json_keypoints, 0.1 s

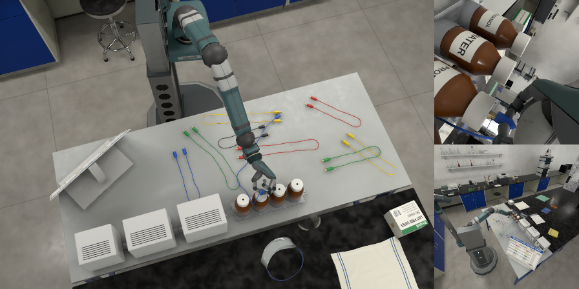R 311 -794 185, -30 -91 -30, 95 -32 2, 2, tips 19 35 106, 19 57 107, 7 45 63. Base. Camera 134 -1345 1943, 1 41 -91, 100 -8 -3
{"arm": {"points": [347.1, -685.3, 220.5, 300.5, -790.5, 184.7, 320.9, -797.5, 185.2], "thumb": [18.7, 34.6, 105.7], "index": [18.6, 56.9, 107.3], "middle": [6.6, 45.5, 62.6]}, "base": [0.0, 0.0, 0.000]}

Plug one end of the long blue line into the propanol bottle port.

{"arm": {"points": [347.2, -685.5, 226.5, 301.1, -790.9, 190.7, 320.3, -797.5, 191.1], "thumb": [21.3, 53.6, 94.7], "index": [23.0, 39.1, 94.5], "middle": [6.6, 45.5, 62.7]}}
